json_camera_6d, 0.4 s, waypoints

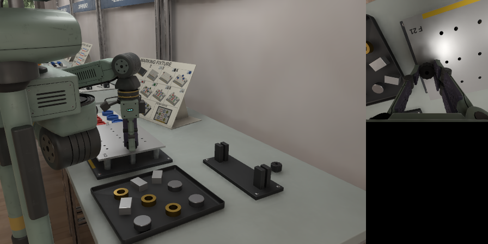R -163 67 972, 1 95 31, -22 -30 93, 31. Base. Camera 1305, 0 -95 -31
{"arm": {"position": [-0.163, 0.067, 0.972], "rotation": [-0.975, 0.074, -0.208, -0.220, -0.299, 0.929], "gripper": 0.031}, "base": [0.000, 0.000, 0.000]}

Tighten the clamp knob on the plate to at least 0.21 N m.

{"arm": {"position": [-0.163, 0.066, 0.973], "rotation": [-0.989, 0.048, -0.143, -0.151, -0.310, 0.939], "gripper": 0.041}, "base": [0.000, 0.000, 0.000]}
